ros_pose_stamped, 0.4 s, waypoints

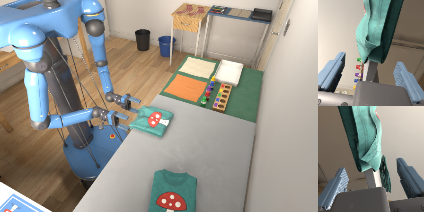R 407 -55 2, 100 0 -4, 4 0 100, 88. L 406 107 3, 100 0 -4, -4 0 -100, 88. Base. Camera 934 -771 958, -29 67 -68, 92 40 1
right_pose: {position: {x: 0.4072, y: -0.0551, z: 0.0025}, orientation: {x: 0.510, y: 0.509, z: 0.491, w: 0.489}}
right_gripper: {position: 0.0883}
left_pose: {position: {x: 0.4059, y: 0.1074, z: 0.0025}, orientation: {x: -0.509, y: 0.509, z: -0.490, w: 0.492}}
left_gripper: {position: 0.0883}
base: {forward: 0.0000, left: 0.0000, turn_left: 0.000}

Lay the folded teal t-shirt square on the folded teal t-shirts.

right_pose: {position: {x: 0.4456, y: -0.0546, z: 0.0021}, orientation: {x: 0.451, y: 0.585, z: 0.543, w: 0.399}}
left_pose: {position: {x: 0.4484, y: 0.1063, z: 0.0019}, orientation: {x: -0.524, y: 0.523, z: -0.475, w: 0.475}}
base: {forward: -0.0002, left: 0.0000, turn_left: 0.000}
